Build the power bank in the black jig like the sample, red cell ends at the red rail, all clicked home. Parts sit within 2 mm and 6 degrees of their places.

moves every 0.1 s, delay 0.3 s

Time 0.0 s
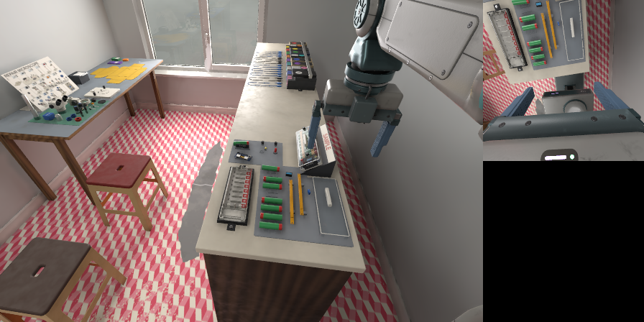C541 R548572343500600500598500480110e544522255 E512540

hold
E506501
E521505
E545510
E573516
E601522
E625527
E646531
E663535
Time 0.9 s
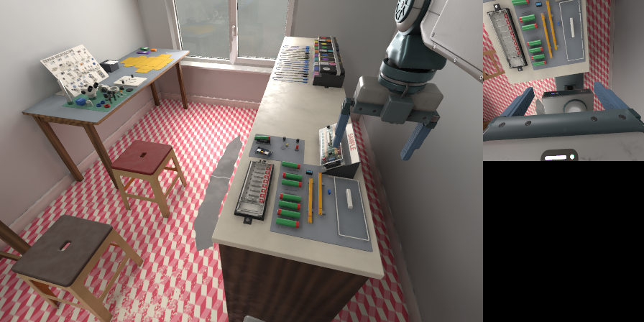C542 R560571337500600500595500470110e547521250 E518542

E675538
E682539
E682539
E678538
E667536
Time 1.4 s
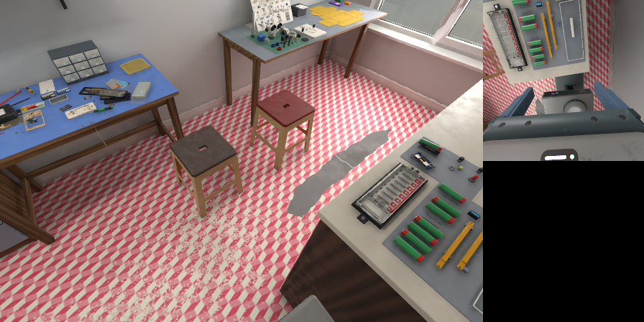C552 R619568264501600500546500411110e548518212 E563551

E652533
E632529
E608524
E581518
E551511
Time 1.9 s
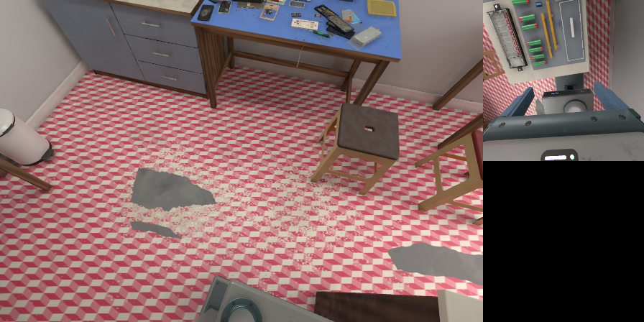C563 R600564160500600500458500409110e515514184 E615563

hold
hold
hold
hold
hold
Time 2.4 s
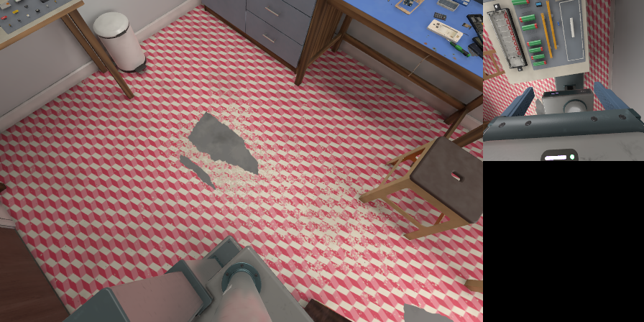C568 R561563127500600499425500434110e493513184 E639568

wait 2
B500500502
B499500506
B497500512
B496500518
B495500524
B494500530
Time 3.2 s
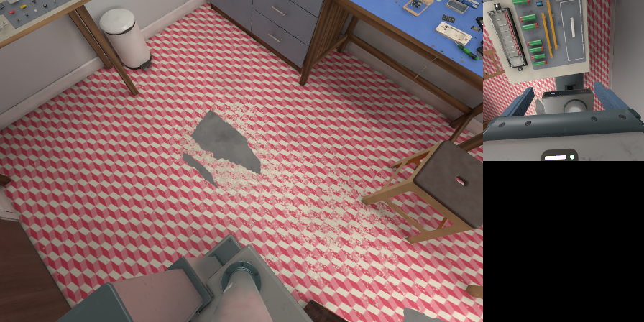C568 R559563127500600499424500435110e492513184 E640568

B492500535
R500500501 B491500540
B490500544
B489500549
B488499554
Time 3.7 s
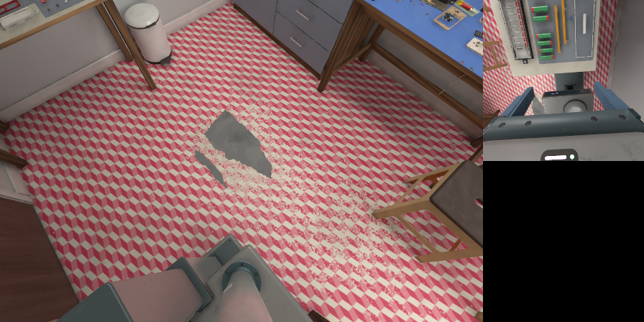C568 R559563127500600499424500435110e492513183 E640568

B487499559
B486499564
B485499567
R500500501 B484499571
B484499574
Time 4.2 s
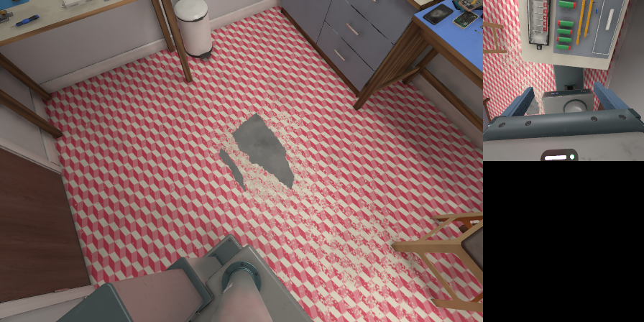C568 R560563127500600499424500435110e493513183 E640568

B483499578
B482498581
B481498584
R500499500 B481498586
B481498587
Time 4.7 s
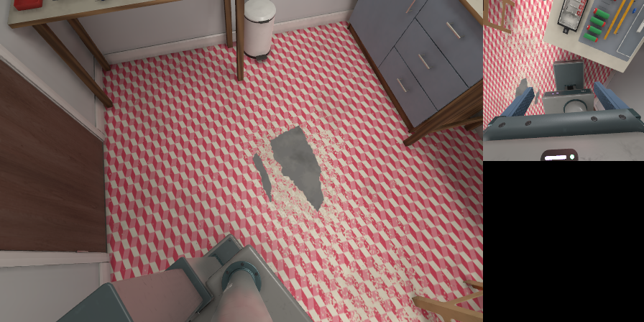C568 R560563127500600499424500435110e492513183 E640568

B480498588
B480498589
B480498590
B480498591
B480498591
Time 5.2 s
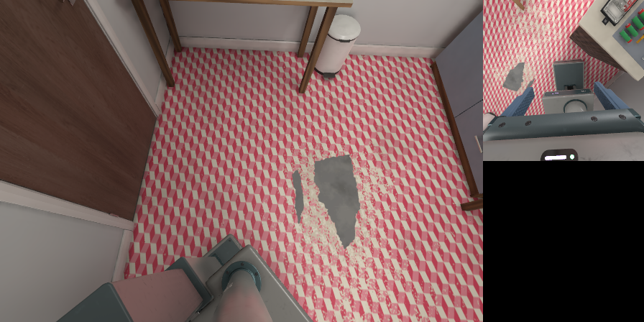C568 R560563127500600499424500435110e493513183 E640568

B480498591
B480498590
B480498589
B480498587
B481498586
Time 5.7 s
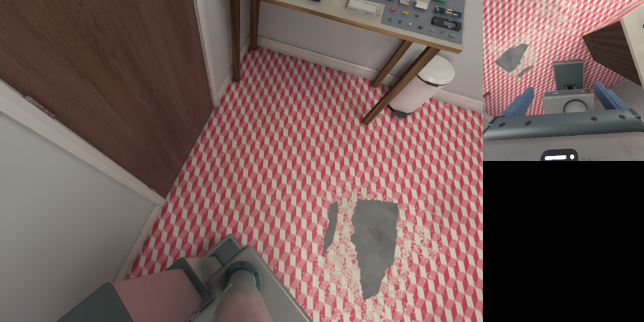C568 R560563127500600499424500435110e493513184 E640568

B481498584
B482498582
B483498579
B483498576
B484498573
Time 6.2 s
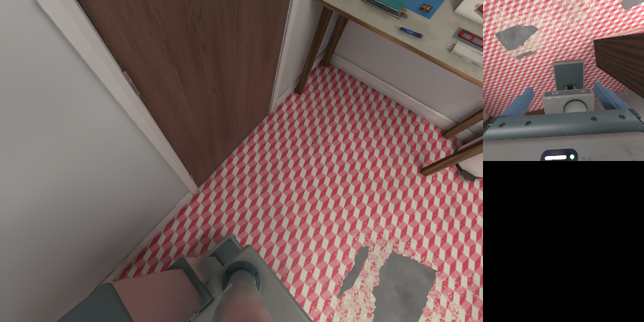C568 R560563127500600499424500435110e493513183 E640568

R499500500 B484498569
B486498565
B486498562
B488498557
B488498553
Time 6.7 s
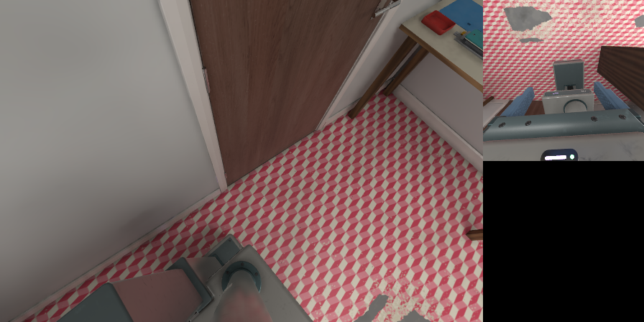C568 R560563127500600499424500435110e493513183 E640568

B490498548
B491498544
B492498538
R500500499 B493498533
B494499527
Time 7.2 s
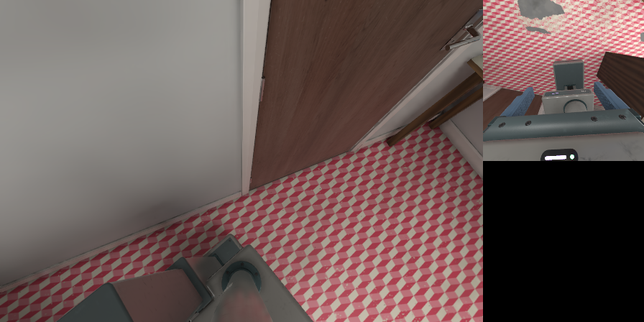C568 R560563127500600499424500435110e493513183 E640568

B495499522
B496499518
R499500499 B498499513
hold
hold
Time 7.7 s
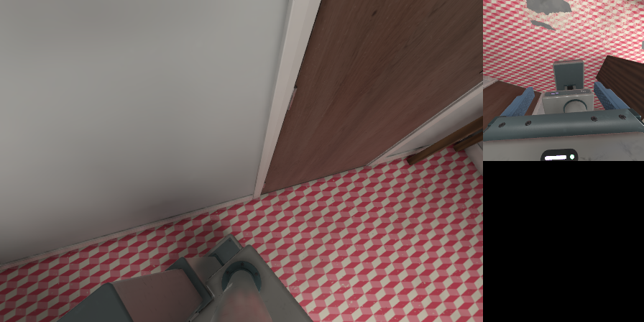C568 R560563127500600499424500435110e493513184 E640568

R500500500
hold
hold
hold
B501500499
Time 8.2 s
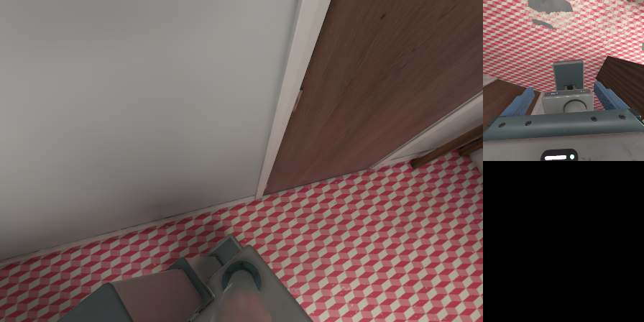C568 R559563127500600499424500435110e492513184 E640568

B504500495
B511500489
B519500482
B526500478
B533500475
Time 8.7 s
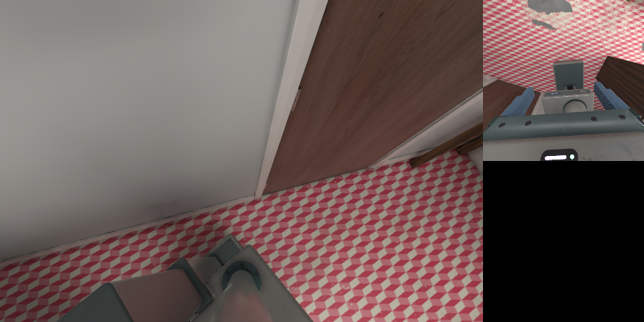C568 R559563127500600499424500435110e492513184 E640568

B540499470
R500500499 B546499462
B551499455
B556498450
R499500499 B561498443
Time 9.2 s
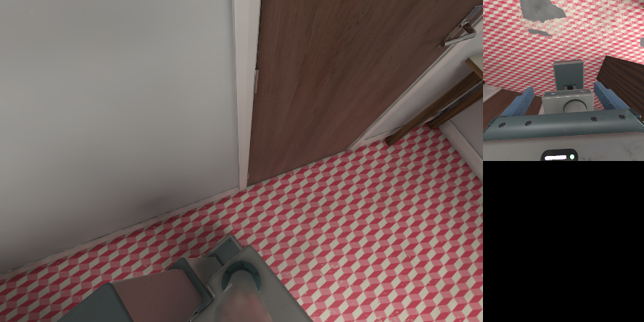C568 R559563127500600499424500435110e491513185 E640568

B566497438
B569497434
R500500499 B572496430
B574496428
B575495426
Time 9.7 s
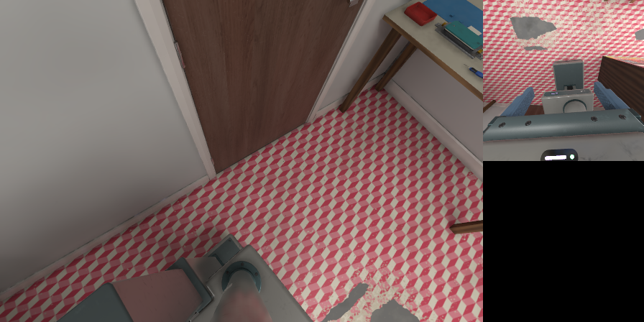C568 R559563126500600499424500435110e490513187 E640568

B575495425
B575495425
B575495428
B574495428
B571495430
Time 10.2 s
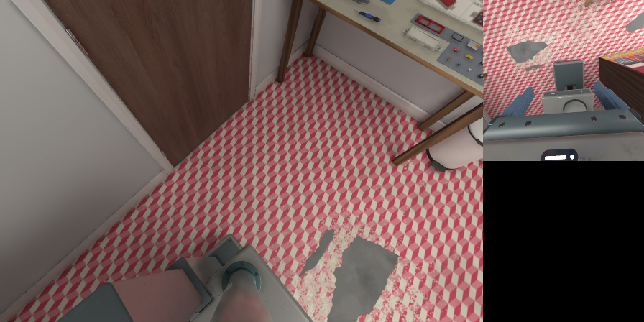C568 R559563126500600499424500435110e490513187 E640568

B568496433
B565496438
B561496442
B556497446
B550497452
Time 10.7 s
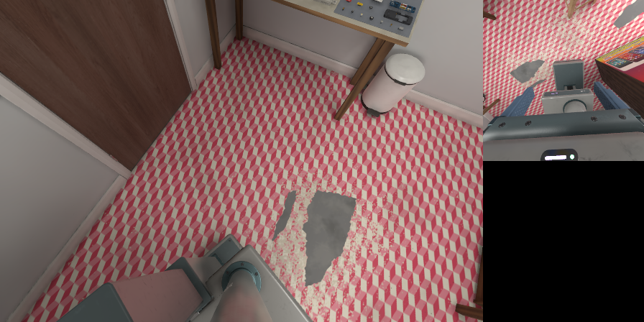C568 R559563126500600499424500435110e490513186 E640568

B544498459
B538498464
B531498472
B524499478
B517499487
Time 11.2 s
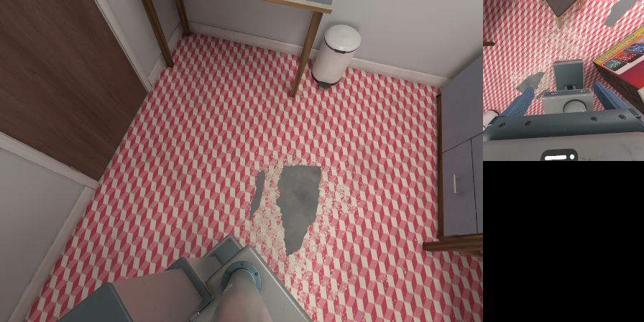C568 R559563126500600500424500435110e492513184 E640568

R500500502 B510499494
hold
hold
R499499501
hold
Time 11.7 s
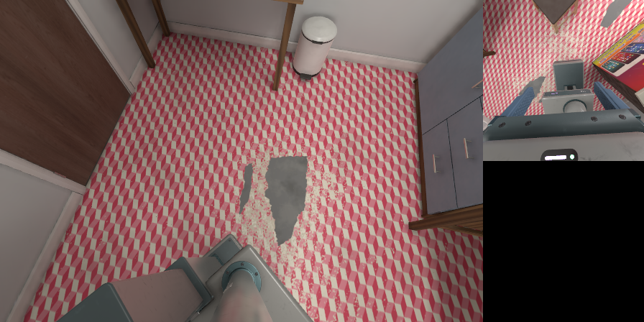C568 R559563126500600500424500435110e492513184 E640568

hold
B501500499
B506500494
B515500485
B525499474
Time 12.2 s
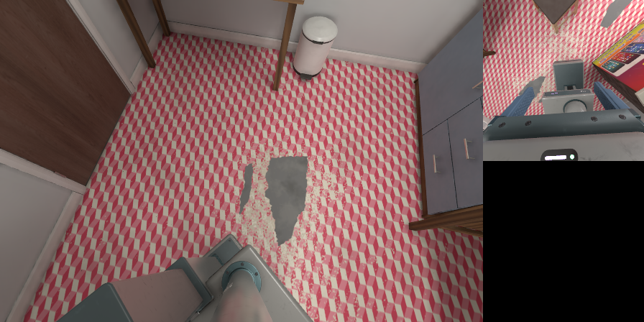C568 R559563127500600499424500435110e492513184 E640568

R501501497 B533499468
B541499463
B548499455
B555498444
R500501498 B560497435
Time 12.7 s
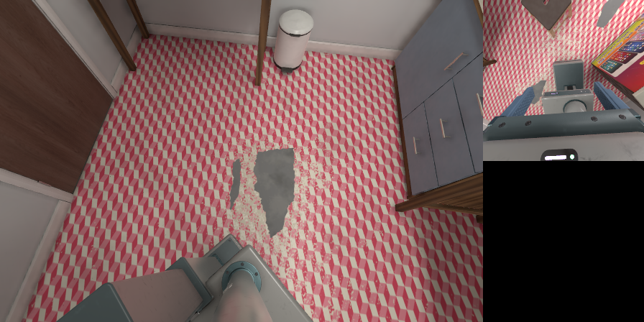C568 R559563126500600499424500435110e491513185 E640568

B565496428
B569496425
B572495422
B573495420
R499500499 B574495418
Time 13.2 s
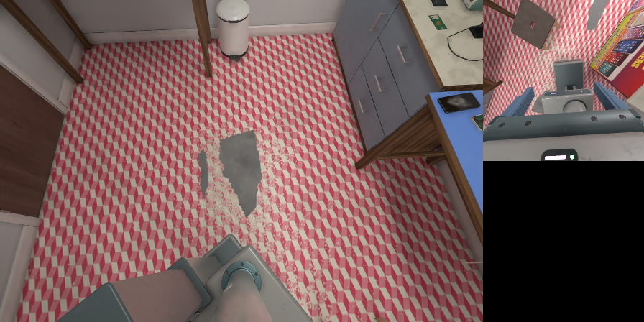C568 R559563126500600499424500435110e492513184 E640568

B573495420
B571495421
B568495424
B564495430
B559496436
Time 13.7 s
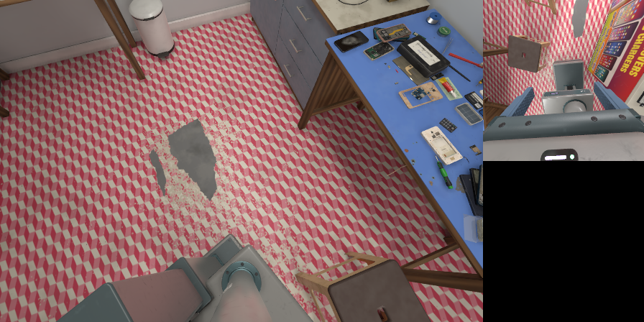C568 R559563126500600499424500435110e490513187 E640568

B553496442
R499499501 B547497451
B539498459
B531498470
B522499479
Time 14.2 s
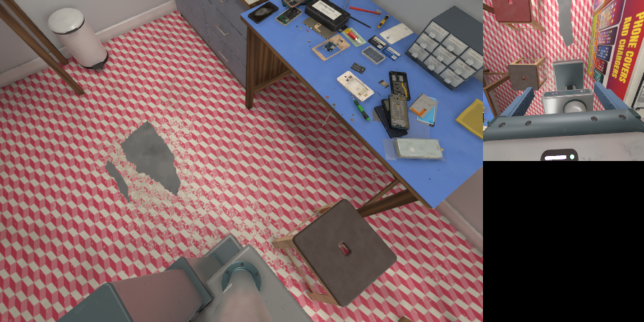C568 R559563126500600500424500435110e491513186 E640568

B513499489
R500500502 B507499498
B511499500
B524499501
B541499503
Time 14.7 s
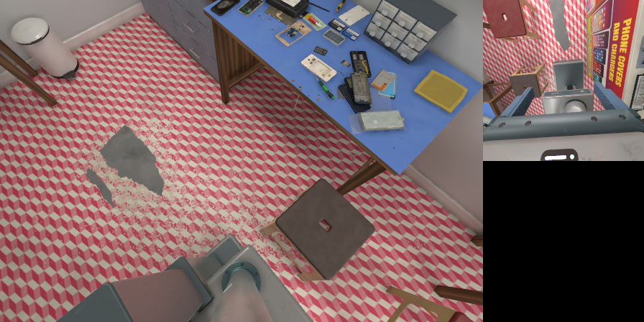C568 R559563126500600500424500435110e492513184 E640568

B553500508
B559500511
B559501512
B554501511
B544501510
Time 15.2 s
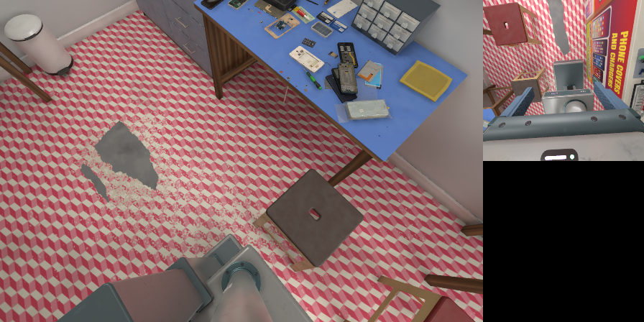C568 R559563127500600499424500435110e490513186 E640568

B529501507
B512501506
hold
hold
hold
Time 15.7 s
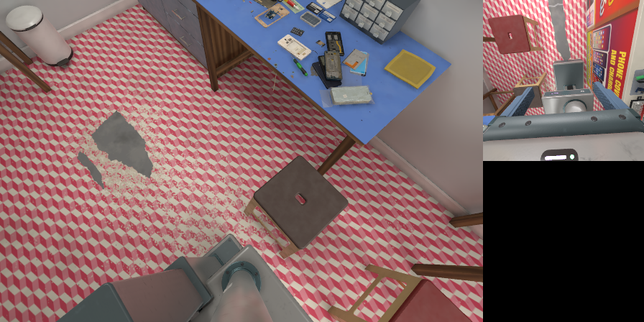C568 R559563127500600500424500435110e491513185 E640568

hold
hold
hold
hold
hold
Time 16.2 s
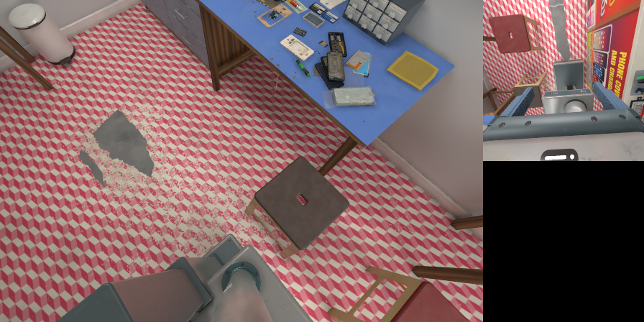C568 R559563127500600499424500435110e492513184 E640568

hold
B500500500 E499500
E492499
E479498
E461495
E441493
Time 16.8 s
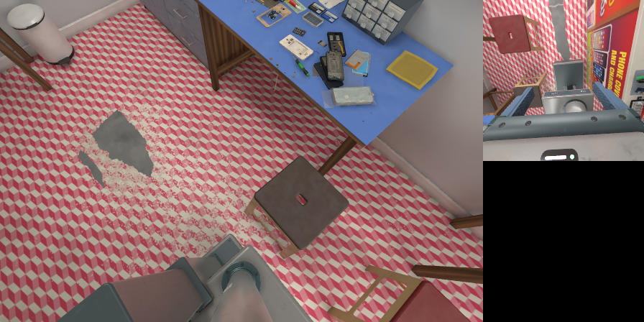C568 R559563127500600499424500435110e492513184 E640568

E421491
E401489
E383486
E365484
E350482
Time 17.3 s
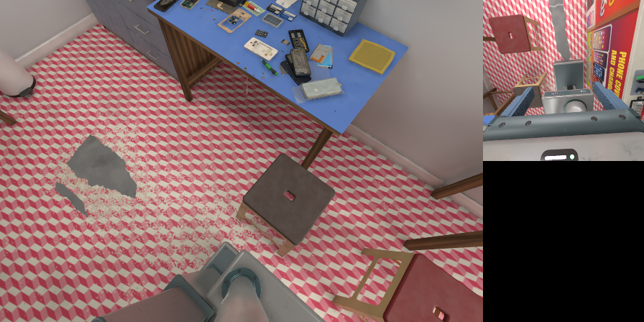C567 R577563138500600499436500423110e501513183 E630567

E336481
E325479
E316478
E309478
E304477
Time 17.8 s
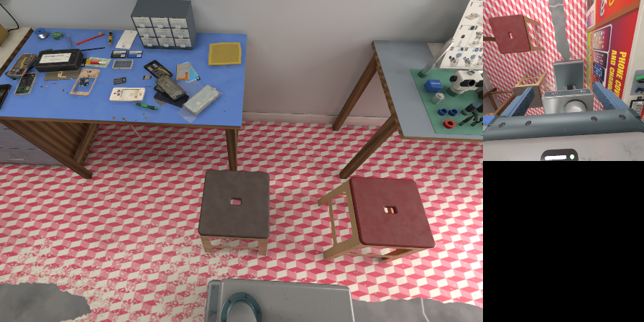C562 R622564214500600500505500400110e536515196 E588562

E301477
E301477
E304477
E309478
E316478
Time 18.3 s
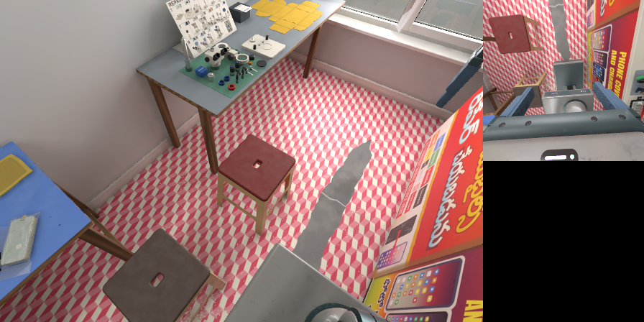C556 R592566315501600500580500441110e551516236 E537556

E326479
E338481
E351483
E367485
E384486
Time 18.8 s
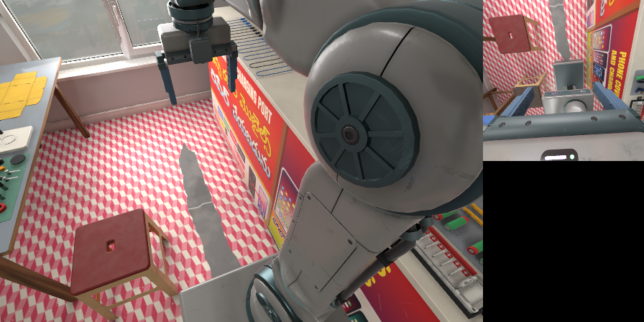C549 R468569350500600501590500545110e519519278 E474549

E403488
E423491
E443493
E464496
hold
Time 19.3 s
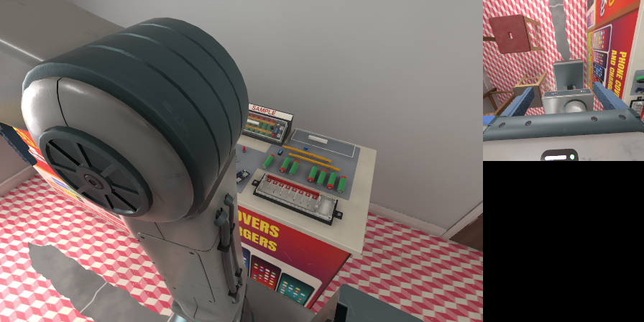C544 R398570301500600500541500591110e483521278 E434544

hold
hold
hold
hold
hold
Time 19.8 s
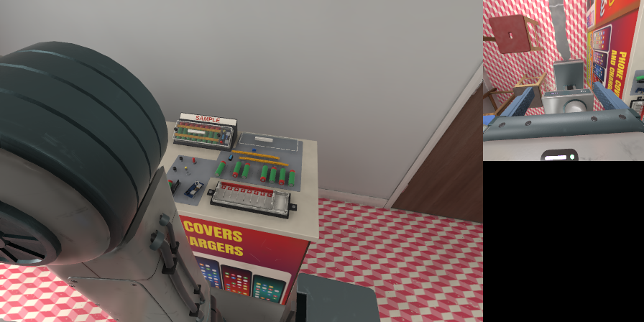C543 R386571279500600500521500598110e474521274 E423543

R506504506500507500500
R512509514500516499500
R522515525499527498500
R529520533499537497500
R536524540499545496500
R539526544500549496460
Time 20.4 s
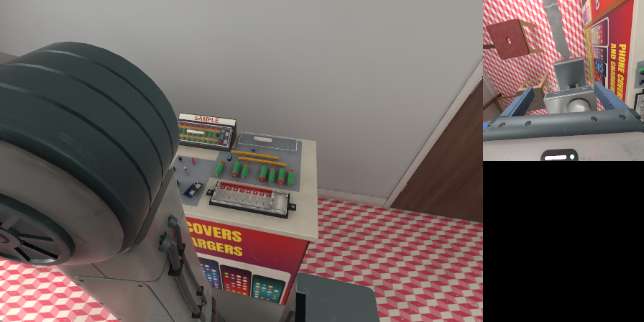C543 R389573282500600500535500594110e476521274 E423542

R539527545501550495460
R539527545501550495468
R539527545502550494500
R540527545503550494500
R540527545504550494500
